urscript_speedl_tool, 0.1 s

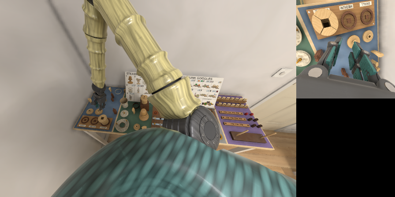R -399 692 450, -32 95 -5, -79 -23 57, 29. Base. Camera 848, 0 79 61, 100 0 0

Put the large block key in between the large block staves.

speedl(in_tool([-0.068, -0.041, -0.031, 0.16, -0.39, 0.47]), a=5)
rq_move(188)
set_base([0.000, 0.000, 0.00])
